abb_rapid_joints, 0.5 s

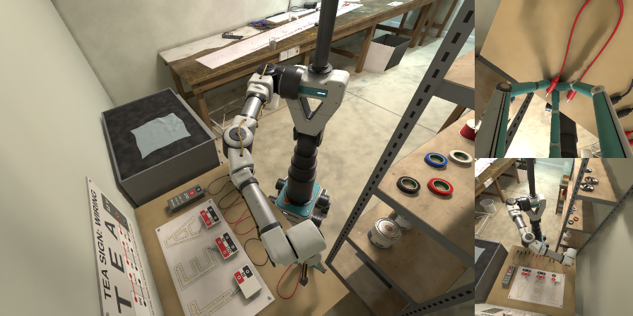R joints 89 -5 -101 48 -74 84 -22, 550 181 11, -21 7 -98, -29 -96 0, 8, tips 0 -14 199, 5 7 197, -5 7 197. Torso joints 314. Base. Camera 860 178 835, -56 -42 -72, -50 86 -11
MoveAbsJ [89.4,-4.9,-101.0,47.6,-74.3,83.6,-22.2], vmax, fine, tool0;
g_MoveTo 7.6;
Set_thumb [0.0,-14.0,198.8];
Set_index [5.0,6.6,196.9];
Set_middle [-5.1,6.7,197.1];
Set_torso [314.1];
Set_base [0.0,0.0,0.0];

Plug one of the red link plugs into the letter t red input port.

MoveAbsJ [83.1,-4.5,-96.0,35.1,-64.7,88.8,-22.0], vmax, fine, tool0;
g_MoveTo 0.0;
Set_thumb [0.0,-1.6,194.8];
Set_index [-2.7,-1.1,193.3];
Set_middle [2.7,-2.2,193.2];
Set_base [0.0,-0.1,0.0];
